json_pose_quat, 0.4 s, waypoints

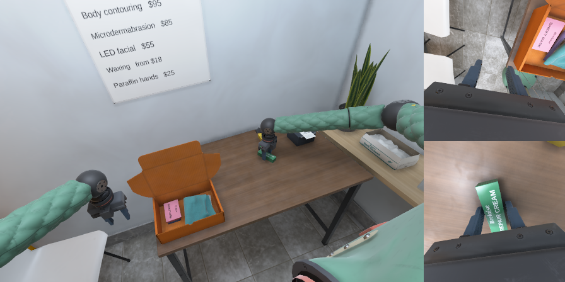R 792 -275 16, 0 0 -100, 36 -93 0, 44. L 622 493 196, 0 0 -100, -9 -100 0, 50. Base. Camera 100 245 856, 74 -22 -64, -37 -92 -12
{"right": {"position": [0.792, -0.275, 0.016], "rotation": [0.001, -0.983, -0.183, 0.000], "gripper": 0.044}, "left": {"position": [0.622, 0.493, 0.196], "rotation": [0.002, 0.999, -0.044, 0.000], "gripper": 0.050}, "base": [0.000, 0.000, 0.000]}

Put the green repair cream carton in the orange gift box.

{"right": {"gripper": 0.041}}
